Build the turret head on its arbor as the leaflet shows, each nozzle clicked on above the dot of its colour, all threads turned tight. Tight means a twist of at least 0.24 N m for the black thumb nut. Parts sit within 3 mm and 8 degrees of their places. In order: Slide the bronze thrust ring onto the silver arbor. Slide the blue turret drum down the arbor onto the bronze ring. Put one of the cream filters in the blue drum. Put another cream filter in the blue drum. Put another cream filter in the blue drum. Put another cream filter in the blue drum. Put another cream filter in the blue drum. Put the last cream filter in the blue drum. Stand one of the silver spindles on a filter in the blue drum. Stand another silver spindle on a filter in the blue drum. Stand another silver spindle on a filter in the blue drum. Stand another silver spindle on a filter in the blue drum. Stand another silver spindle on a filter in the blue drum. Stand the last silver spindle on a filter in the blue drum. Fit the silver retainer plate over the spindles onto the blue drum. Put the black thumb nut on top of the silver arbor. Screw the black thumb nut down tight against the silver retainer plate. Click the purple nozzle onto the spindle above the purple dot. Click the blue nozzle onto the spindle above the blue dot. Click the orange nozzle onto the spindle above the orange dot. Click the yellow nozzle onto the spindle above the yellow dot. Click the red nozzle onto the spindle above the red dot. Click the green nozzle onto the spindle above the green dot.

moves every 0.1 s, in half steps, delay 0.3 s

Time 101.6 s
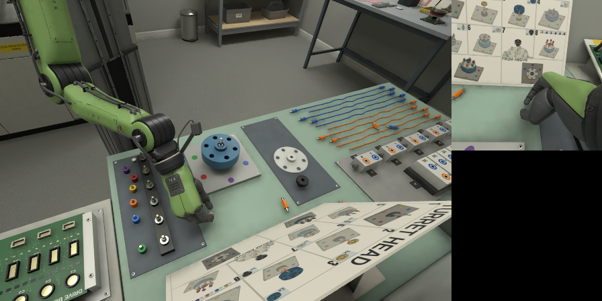C548 R496618309546589506514500401003t516534623i516561624m507544568r490541561e407575370

R504494500493480524500
R504494500494478522500
R504496500492478521500
R504496500493478519500
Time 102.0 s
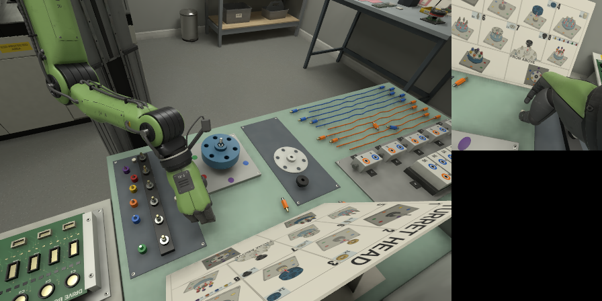C548 R497616309526596507528500404011t514528625i515566626m506544574r490540566e413574368

R503498502496486511500
hold
hold
R500500500500500500500
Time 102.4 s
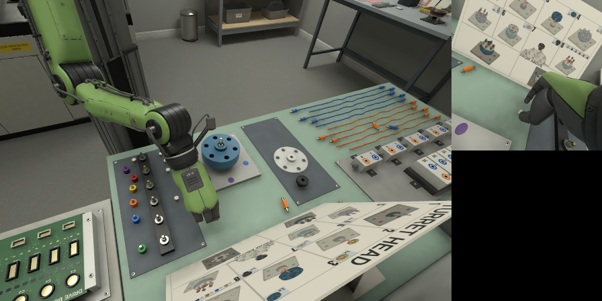C548 R497616309513599506541500409011t514528625i515566626m506544574r490540566e416573367

R500500500499498502500
R502500501495488509500
R503500502492476516500
R504500505489470519500
R504502505490470517500
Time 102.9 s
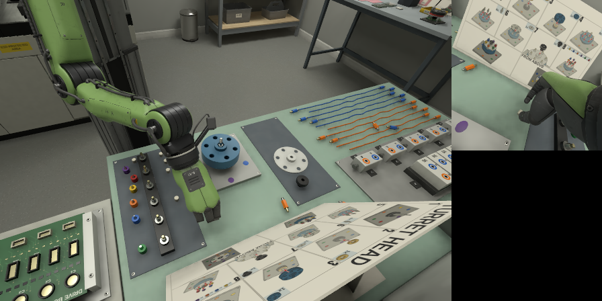C548 R497616309512599505543500410011t514528625i515566626m506544574r490540566e417573367

R502502504488468516500
R502500504486468515500
R502500504486468515500
R502502504487470513500
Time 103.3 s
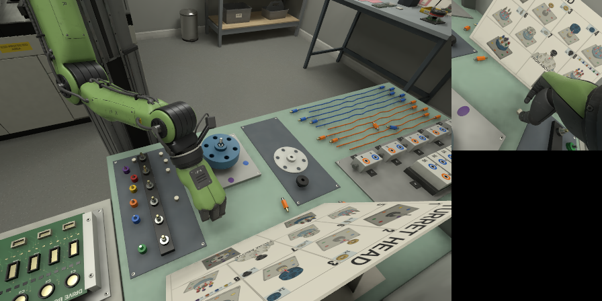C548 R497616310498600499561500421011t514528625i515566626m506544574r490540566e420572367

R502502504486470512500
R501502505484468511500
R500502507482468510500
R500502507482468510500
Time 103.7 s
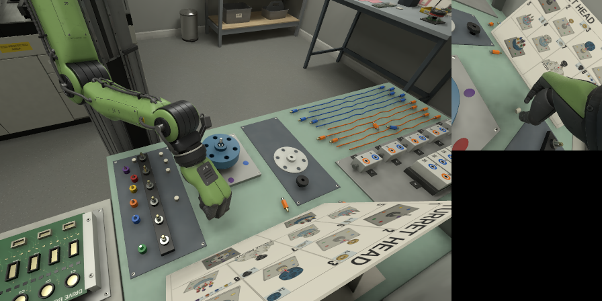C548 R497616310490599489576500435011t514528625i515566626m506544574r490540566e420573368

R500502507482470510500
R501502505480470509500
R500504504480470506500
R499504506478470505500
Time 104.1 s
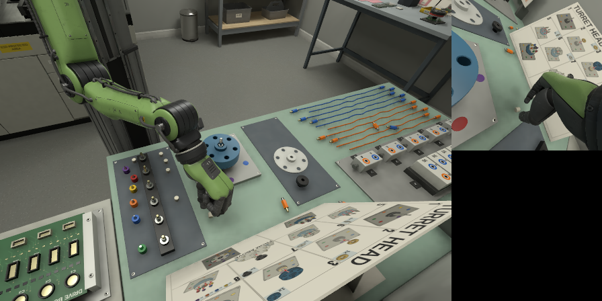C548 R497616311486595472590500456011t514528625i515566626m506544574r490540566e418574370

R499504506478470505500
R499502506476472504500
R497504505476472504500
R496504507475472503500
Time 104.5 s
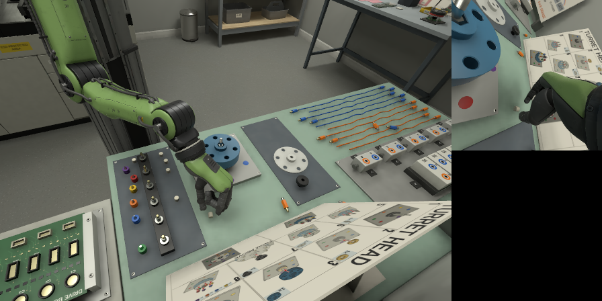C548 R497617311489590457597500474011t514528625i515566626m506544574r490540566e416575372

R496506507474474501500
R499506506472474500500
R497506505471476499500
R497506505473478498500
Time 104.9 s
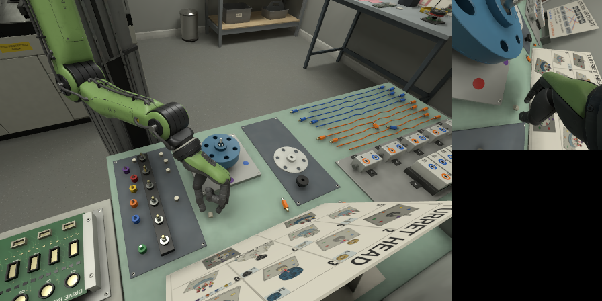C548 R497617311498579438600500497011t514528625i515566626m506544574r490540566e410577376

R498504503482486499500
hold
hold
hold
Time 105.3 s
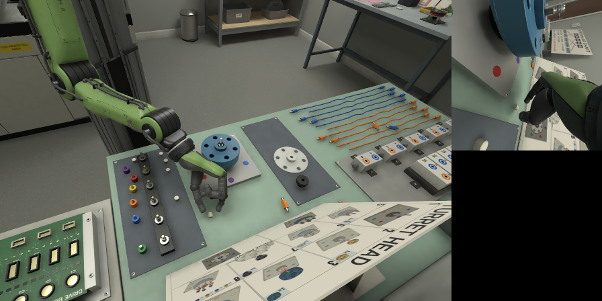C548 R497618312510565425599500513011t514528625i515566626m506544574r490540566e406578379

R500510500
R500522500
R500524500
R500520500
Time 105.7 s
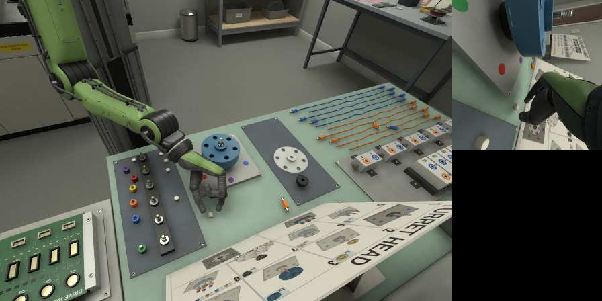C548 R497618312511564424599500514011t514528625i515566626m506544574r490540566e406578379

R500512500
R502506501
R502502501
hold
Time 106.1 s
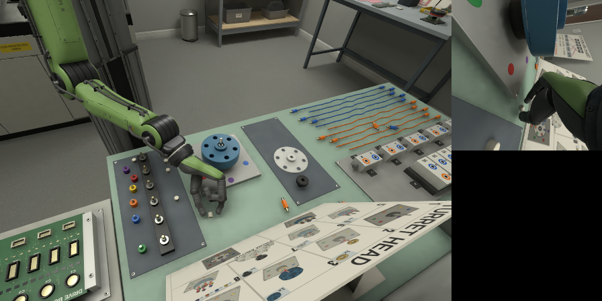C548 R497622312511564424599500514011t514528625i515566626m506544574r490540566e406578380

hold
Rt500505500i500495500
Rt500506500
Rt500506500i500494500
Rt501505500i501494500
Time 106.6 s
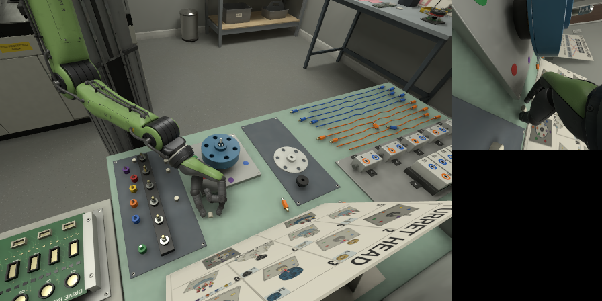C548 R497623312511565424599500514011t514528625i515566626m506544574r490540566e407578380

Rt501505500i501494500
Rt500505500i501493500
R498502499500500500500t500503499i500495498
Rt501507497i502491496m501500497r500500497
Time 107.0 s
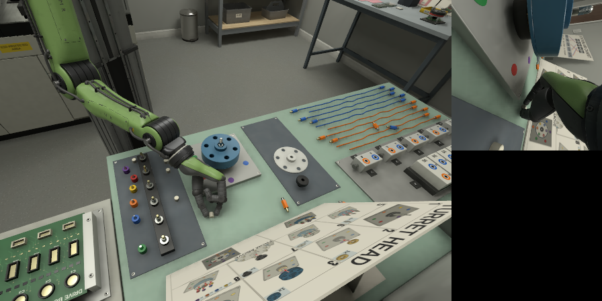C548 R497623312511565424599500514002t515535625i516560626m506544574r490540566e407578380

R500500500t501505498i501494497
R500496500i501495498m500500497r500500497
R500492500t501504499m500500497r500500497
R500484500503502499500m500500497
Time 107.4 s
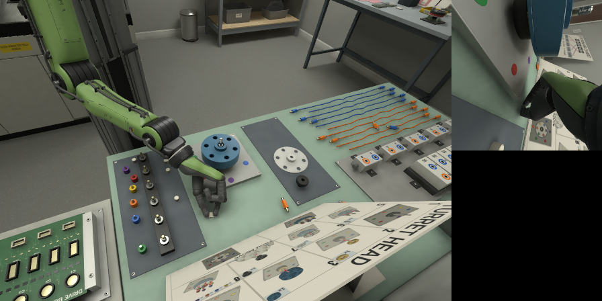C548 R497623312511564424599500514000t515536624i516558626m506544573r490540565e406578380

R502478501509506501500r500501498
R502478501518512501500
R504482500524518503500
R502488501527522502500
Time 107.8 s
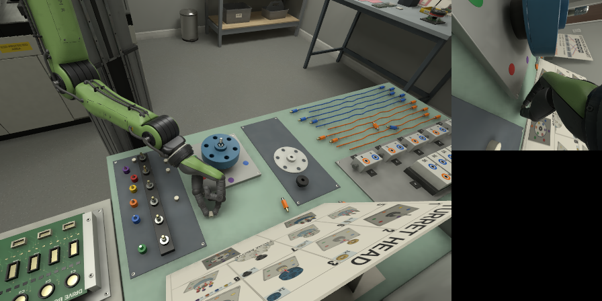C548 R497622312510565425599500514000t515536625i516558626m506544570r490540561e406578380

R503488502526522499500
R501490503524524498500
R501490503524524498500
R500490500524526498500
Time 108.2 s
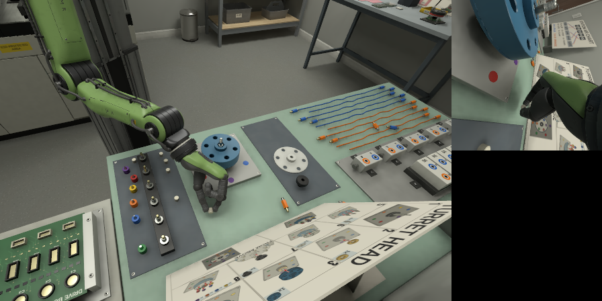C548 R497618313500577436600500500000t515536625i516558626m507544569r490541561e410577377

R502490501524528496500
R502490501522528495500
R500492500522526495500
R500490500519526495500
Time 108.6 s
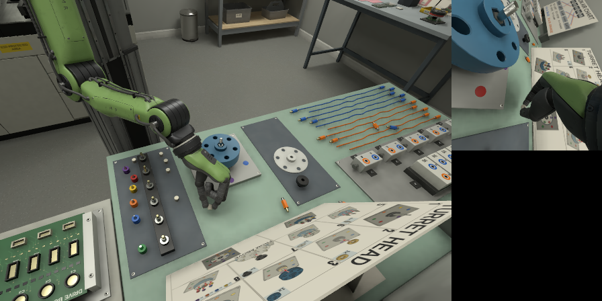C548 R497616314491587452598500482000t515536625i516558626m507544569r490541561e414576374

R499492502519526492500
R499492502519528492500
R498492499517528491500
R498492499518530490500
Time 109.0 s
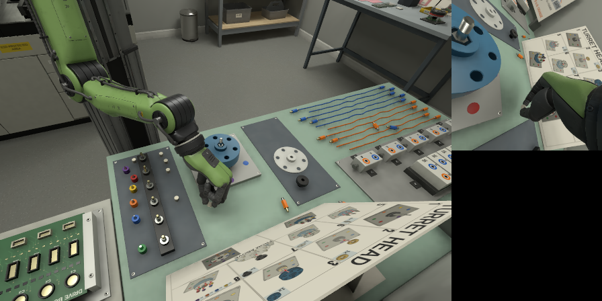C548 R497615314487594468593500463000t515536625i516558626m507544569r490541561e417575372

R497494501515528490500
R497496501510518495500
hold
R500500500
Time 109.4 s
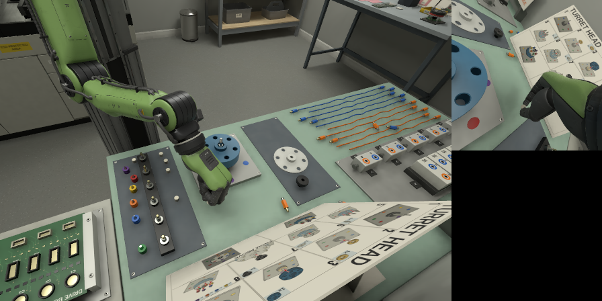C548 R497614315489598483583500444000t515536625i516558626m507544569r490541561e418574371

hold
R500500500501502498500
R499500497506510494500
R498502496510522492500
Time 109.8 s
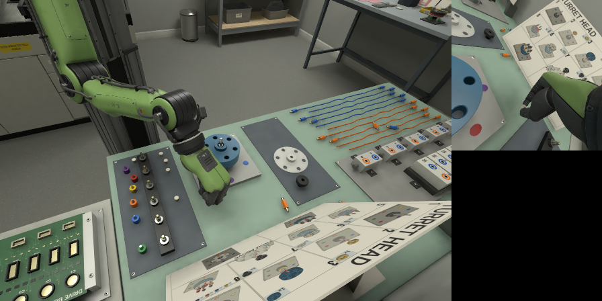C548 R496613315489598486580500440000t515536625i516558626m507544569r490541561e418574371

R499504495513528487500
R499504495514530485500
R498506496513530487500
R498506496513528487500
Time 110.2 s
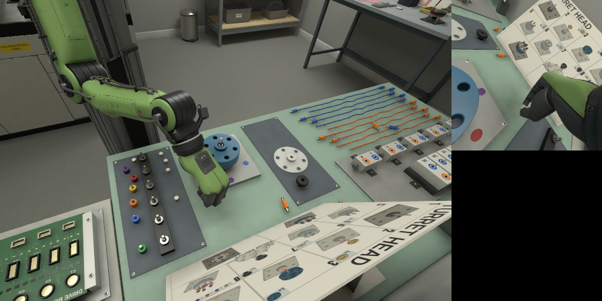C548 R496614315493599492573500432000t515536625i516558626m507544569r490541561e418574370

R498506496511528486500
R498504496510528483500
R495504497509526482500
R495504497510526480500
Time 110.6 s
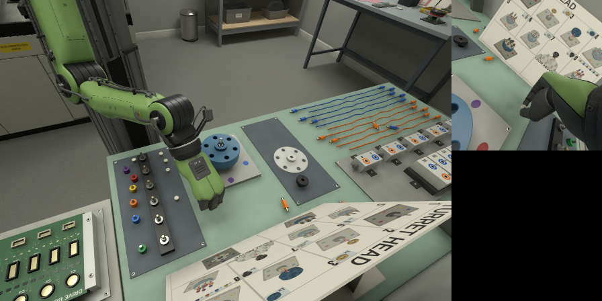C548 R497615314504600503555500417000t515536625i516558626m507544569r490541561e416574369

R495506497510526480500
R495508497509526477500
R497508498507524476500
R497506498507522476500
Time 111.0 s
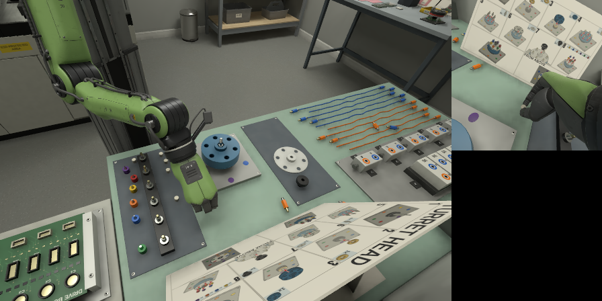C548 R496616314519598508538500407000t515536625i516558626m507544569r490541561e413575370

R495508497507520474500
R495508497505520473500t500505498i500496499m500500499
R494510499506516471500
R497508498504514470500
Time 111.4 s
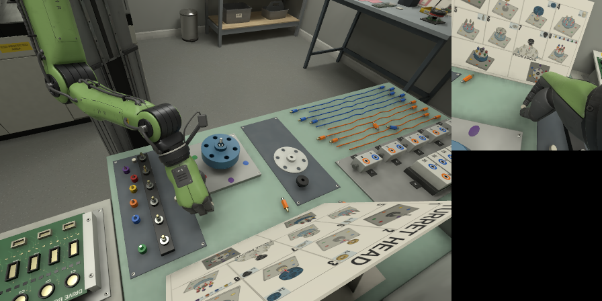C548 R496617313537592508522500402000t515536625i516558626m507544569r490541561e408575371

R495512497504512470500
R495512497504510470500
R497514498502506480500
R498516499
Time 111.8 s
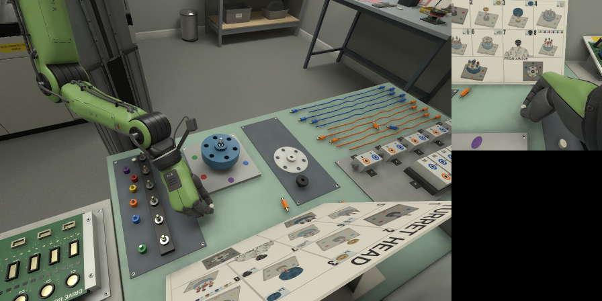C548 R496619313557582506511500401000t515536624i516558626m507544568r490541561e402576373

R501514498
R503510499
R502506501500500500500
hold
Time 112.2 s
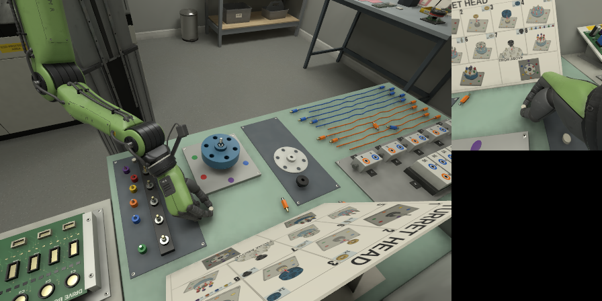C548 R496622312564577506509500400000t515536624i516558626m507544568r490541561e400576373

hold
Rt501503499i501496499
Rt500501500i500499500
Rt500499500i500501500
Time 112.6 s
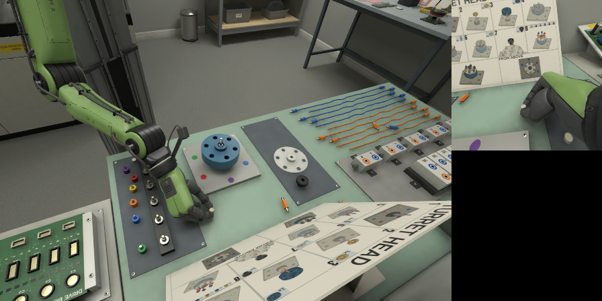C548 R496623313564577506509500400000t515536624i516558626m507544568r490541561e401576373

Rt500498500i500502500
Rt500496500i500503500
Rt500495500i499504500
Rt500493500i499506499m500500502r500499502
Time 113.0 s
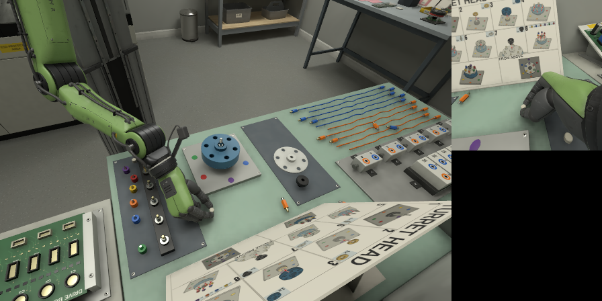C548 R496623313564577506509500400002t515535624i516560626m507544568r490541561e401576373

Rt500493500r500499504
Rt500496501m500501503r500499504
Ri500501500m500500502r500500503
Rm500500502r500500502
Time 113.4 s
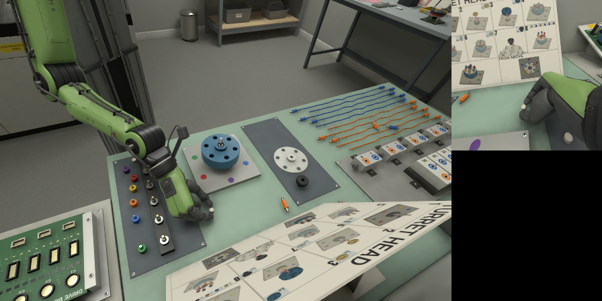C548 R496623313564577506509500400011t515529624i515565625m507544570r490540562e401576373

R500496500i500499500m500500502
R500488500
R500476500499500506500t500501499m499500502
R502470501497498512500
R504476500497494521500m500499501
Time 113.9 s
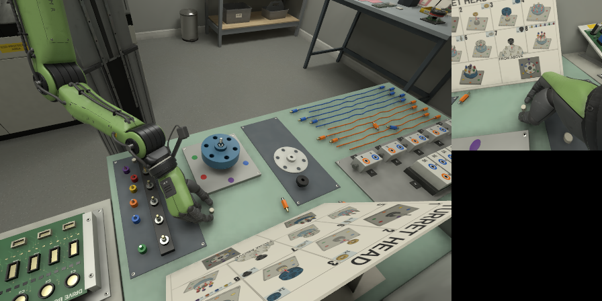C548 R496622313564577506509500400013t515527625i515566625m507544572r490540566e400576373

R507486500497490528500
R507492500496488530500
R507494500496486530500
R507494500494482529500
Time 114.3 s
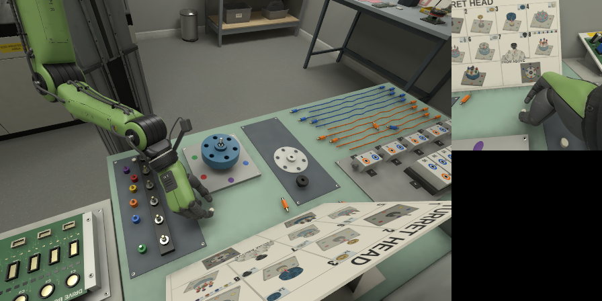C548 R496617313555583506512500401011t515528624i515565625m506544574r490540566e403576372

R507494500494480529500
R507494500493478526500
R507496500493476524500
R506496501491476523500
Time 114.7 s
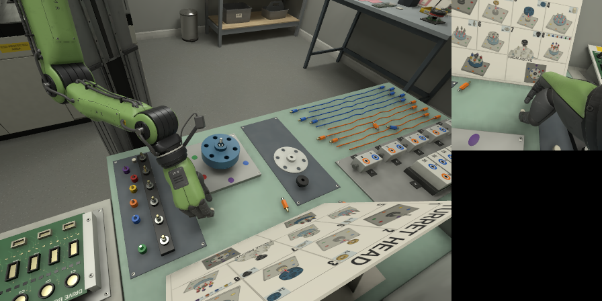C548 R496617312538592508521500402011t515528624i515565625m507543574r490540566e408575370

R506496501492476521500
R503496502490474520500
R504496500490472517500
R503498502490472517500
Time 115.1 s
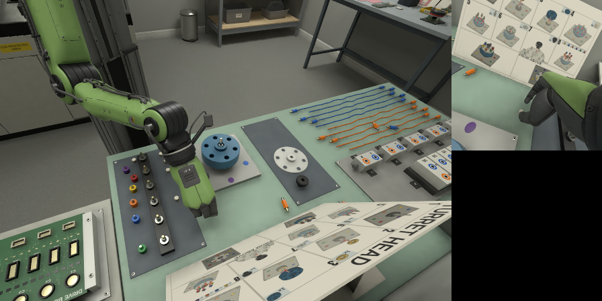C548 R497616312517598507539500408011t515528624i515565625m507543574r490540566e415574369

R503498502491476515500
R503498502494484510500
hold
hold
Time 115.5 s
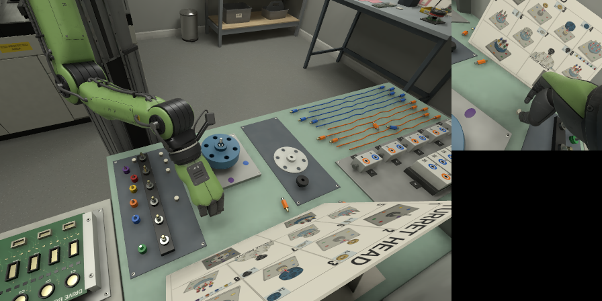C548 R497615312503600502557500418011t515528624i515565625m507543574r490540566e418573368

hold
R502516501500498500500
R502532501
R502534501500498500500
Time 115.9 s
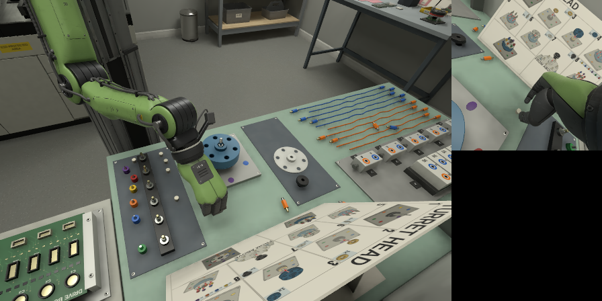C548 R497615312500600500560500420011t515528624i515565625m507543574r490540566e418573368

R502526501
R500514500
R500506500500500500500
R500500500
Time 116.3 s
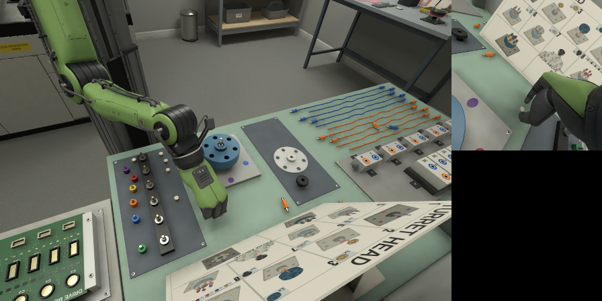C548 R498621312500600500562500421011t515528624i515565625m507543574r490540566e419573369

hold
Rt500503500i500497500
Ri500496500
Rt500503500
Rt500503500i501496500
Ri501496500
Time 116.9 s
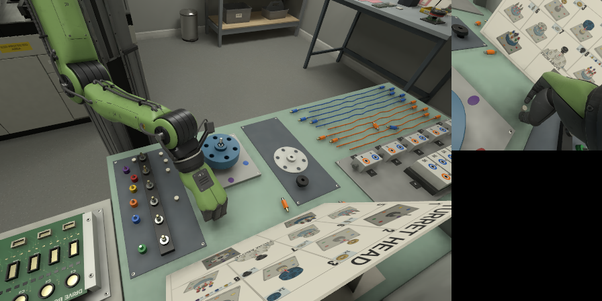C548 R498622313500600500562500421011t515529624i515565625m507543574r490540566e419573369

Rt499503500i500496500
Rt500503500i500496500
Rt500503500i500496500
Rt500501500i500498500
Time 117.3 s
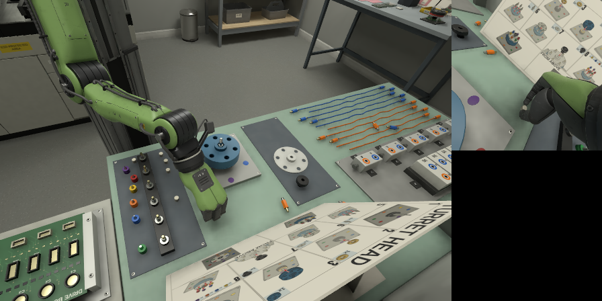C548 R498622313500600500562500421004t515533624i516560625m507543574r490540566e419573369

Rt501505499i501495498m500500499r500500499
R500496500t501507498i502492497m500500497r500500497
R502472504i501493497
R506442513t501509497i501492497m500500497r500500497
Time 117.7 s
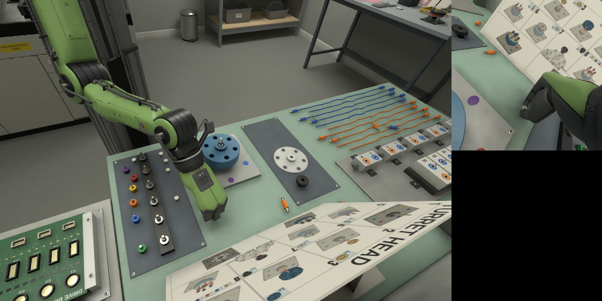C548 R498622313500600500562500421002t515534624i516557626m507543574r490540566e419573369

R513426536500492500500i501492498m500500497r500500497
R523424563500484500500m500500497
R530438586500474500500m500500497r500500497
R536452599500466500500
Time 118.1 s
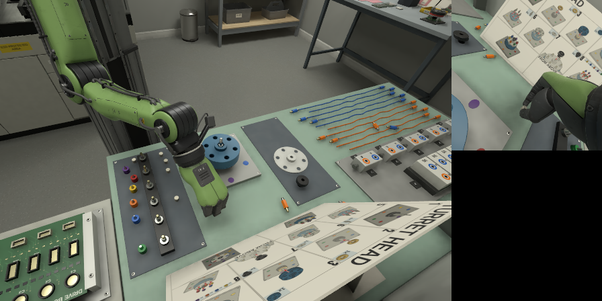C548 R499614314500600500562500422000t515535624i516556625m507544570r490540562e419574370

R540464604500462500500t500508498m500500497r500501497
R540470604500460500500
R537488594502464501500m500500497r500501498
R530504579502470501500
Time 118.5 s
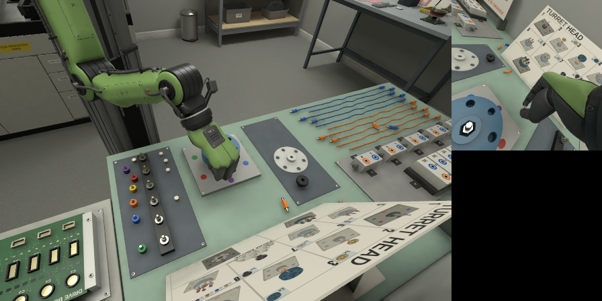C548 R504603329500600500574499433000t515535624i516557626m507544567r490540559e422576377

R520518552502480501500t501508498i501492497m500501498r500501499
R509522524
R502516508
R501506503
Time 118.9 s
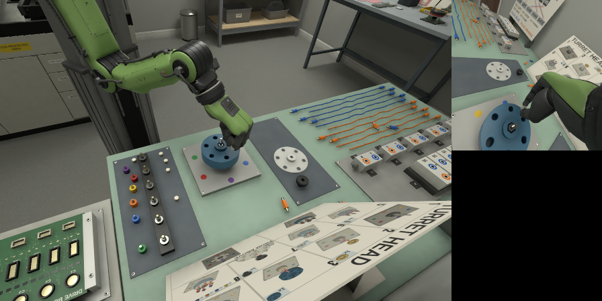C548 R511600350500600500590500456000t515535624i516556626m507544564r490542557e429577391

hold
hold
R495498520498494499500
R488498539498488499500
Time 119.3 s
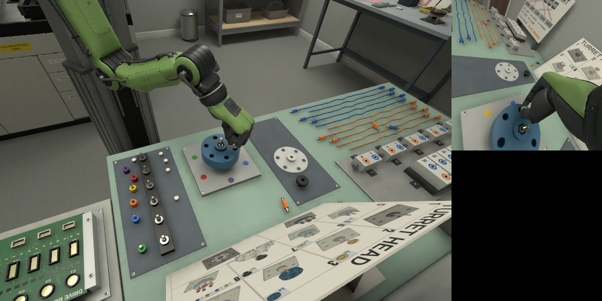C548 R512603351500600500591500458001t515534624i516556625m507545563r490542556e428577392

R481500547500488500500
R481500540500490500500
R488502523
hold
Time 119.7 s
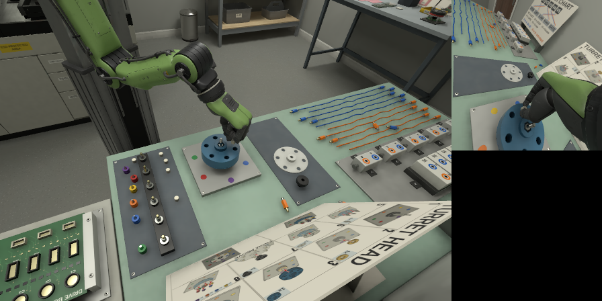C548 R510603357501600500593499463001t515534624i516556625m507545563r490542556e426578398

R500500500
hold
hold
R501504503
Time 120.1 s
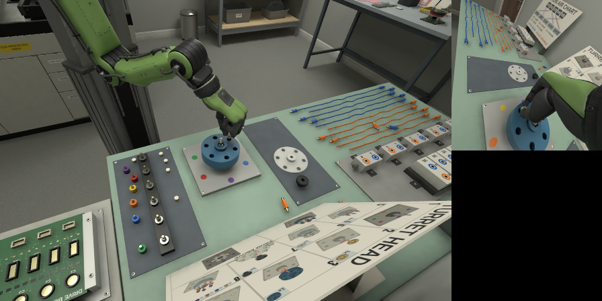C548 R508603360501600500594499466001t515534624i516556625m507545563r490542556e425578400

R502508501
R500512500
R500512500
R500508500
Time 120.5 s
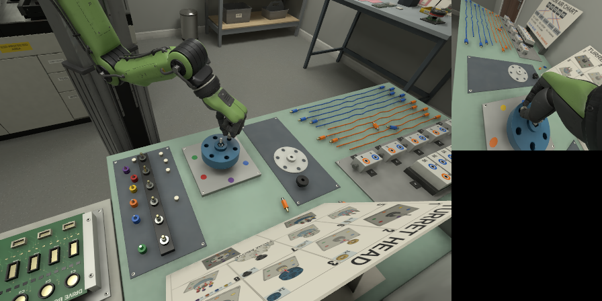C548 R508603361501600500594499466001t515534624i516556625m507545563r490542556e425578400

Rt502509497r500501499
hold
hold
R500502500t501504499i501496499
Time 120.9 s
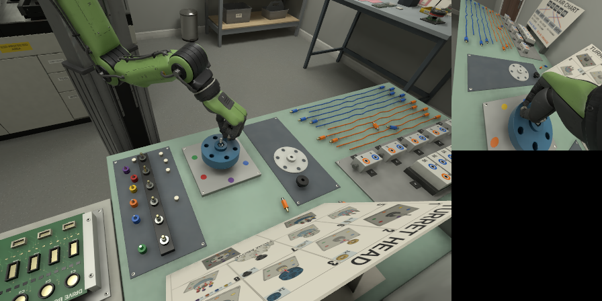C548 R508605361500600500594499466001t515534624i516556625m507545563r490543556e424579401

Rt499500500i500499500r500499501
Rt500498500i500501500
R500496500t500497500i500503500
R498474496t500497500i499504500
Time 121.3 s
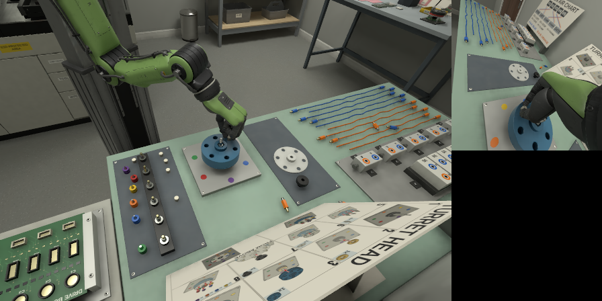C548 R508605360501600500594499465002t515534624i516556626m507545563r490543556e424579401

R494450491500504500500t500497500i499504500
R481446477503514499500t500499500i499504500m500499504r500499504
R468456464504524500500r500499505
R463476457505530499500i500502500m500498505r500499505
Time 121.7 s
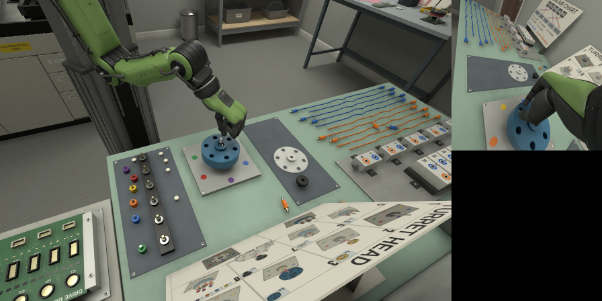C548 R508600360501600500594499465007t515530624i516560626m507545563r490542556e425578399

R464494455507534497500m499500506r500499505
R463508457508536495500r500499504
R463512457506536494500m500501504r500499503
R463514457506534494500r500500502
